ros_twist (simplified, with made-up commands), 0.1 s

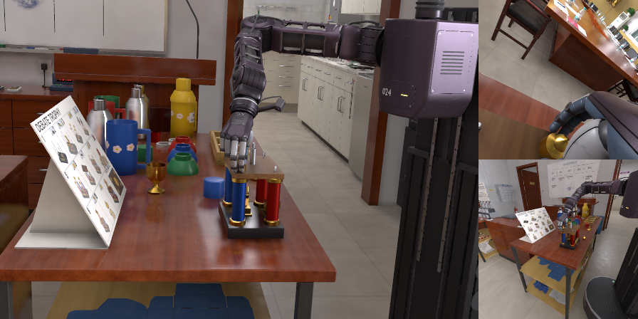R 489 -63 928, 0 -1 -100, 65 76 -1, 29, tips 13 19 104, 20 60 105, 5 60 105, -8 34 55, -18 33 50. Base. Camera 1051 1065 1245, -43 -87 -23, -90 43 5

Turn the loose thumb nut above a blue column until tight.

twist: {linear: {x: 0.003, y: 0.003, z: 0.001}, angular: {x: 0.04, y: 0.00, z: 0.15}}
gripper: {position: 0.029}
thumb: {thumb_x: 0.000, thumb_y: 0.000, thumb_z: 0.000}
index: {index_x: 0.000, index_y: 0.000, index_z: 0.000}
middle: {middle_x: 0.000, middle_y: 0.000, middle_z: 0.000}
ring: {ring_x: 0.000, ring_y: 0.000, ring_z: 0.000}
little: {little_x: 0.000, little_y: 0.000, little_z: 0.000}
cmd_vel: {linear: {x: 0.000, y: 0.000}, angular: {z: 0.00}}
